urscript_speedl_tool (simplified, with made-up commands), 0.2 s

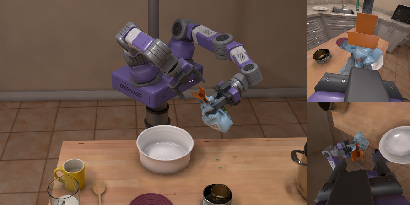R 140 813 1364, 56 77 30, -70 64 -33, 80. L 204 923 1401, -79 38 -48, -51 3 86, 23. Camera 1159, 0 54 84, 100 0 0

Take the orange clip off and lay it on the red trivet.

right: speedl(in_tool([0.003, -0.002, 0.121, -0.09, 0.01, 0.09]), a=5)
right: rq_move(38)
left: speedl(in_tool([0.000, 0.000, 0.000, 0.00, 0.00, 0.00]), a=5)
left: rq_move(216)
